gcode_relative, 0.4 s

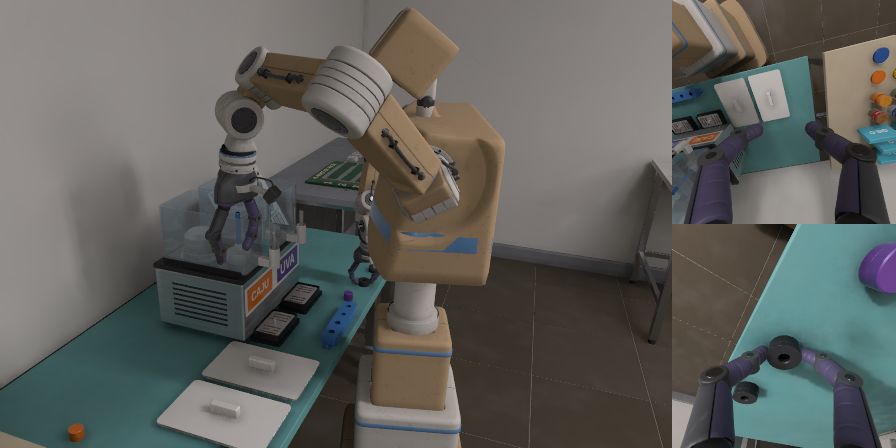R 133 -463 17, 7 -25 -97, 96 26 0, 33, tips 0 -25 146, 0 25 147. L 347 330 474, 8 -3 -100, 42 91 0, 48, tips 0 33 146, 0 -32 146. Base. Camera 106 1172 868, 7 -93 -37, -100 -9 3

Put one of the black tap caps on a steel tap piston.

T1 G91 G1 X7.4 Y8.4 Z38.0 A0.0 B0.1 C1.5 S17.7
T2 G91 G1 X-0.4 Y-0.2 Z0.2 A0.0 B0.0 C0.0 S48.7
